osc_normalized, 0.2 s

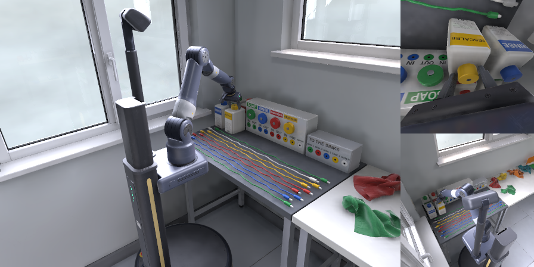R 605 197 176, 44 19 -88, -39 92 1, 54. Base. Camera -569 -1115 812, 51 75 -42, 81 -58 -6

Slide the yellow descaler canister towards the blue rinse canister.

[-0.002, 0.000, -0.001, -0.004, -0.001, -0.002, 0.67, 0.000, 0.000, 0.000]
